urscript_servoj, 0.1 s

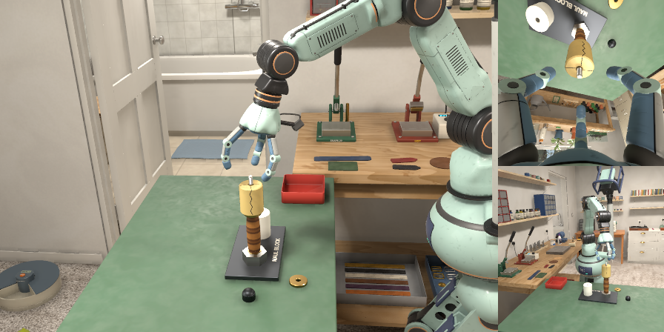R joints -38 20 85 -7 52 -54, 468 355 262, 24 16 -96, -10 98 14, 86, tips 0 -51 146, 45 26 147, -44 26 147. Torso joints 285. Base. Camera 51 1406 765, 34 -85 -41, -94 -35 -5
servoj([-0.6672, 0.3501, 1.4880, -0.1169, 0.9124, -0.9471])
rq_move(100)
set_thumb([0.000, -0.051, 0.146])
set_index([0.045, 0.026, 0.147])
set_middle([-0.044, 0.026, 0.147])
set_torso([0.285])
set_base([0.000, 0.000, 0.0000])

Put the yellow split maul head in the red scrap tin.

servoj([-0.6641, 0.3621, 1.5139, -0.1191, 0.8749, -0.9450])
rq_move(116)
set_thumb([0.000, -0.046, 0.146])
set_index([0.041, 0.023, 0.147])
set_middle([-0.040, 0.023, 0.147])
set_base([0.000, 0.000, 0.0001])
